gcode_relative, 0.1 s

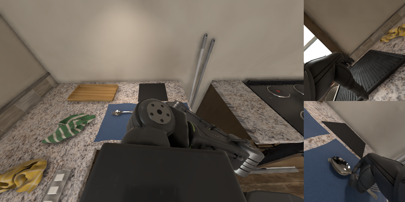R -23 -551 929, 1 -10 -99, 12 -99 10, 0, tips 15 30 90, 16 45 92, 6 37 54, -9 36 48, -18 34 43. L 417 230 1023, 53 -1 -85, -85 0 -53, 81, tips 13 10 103, 18 -89 104, 3 -90 105, -11 -90 102, -24 -88 86. Base. Head -86 46. Camera 55 -80 1513, 5 -69 -72, -100 -7 0

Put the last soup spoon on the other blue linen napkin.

T1 G91 G1 X0.0 Y0.0 Z0.0 A0.0 B0.0 C0.0 S2.3
T1 M100 (thumb) -0.1 -1.9 0.0
T1 M100 (index) -1.0 1.5 -0.2
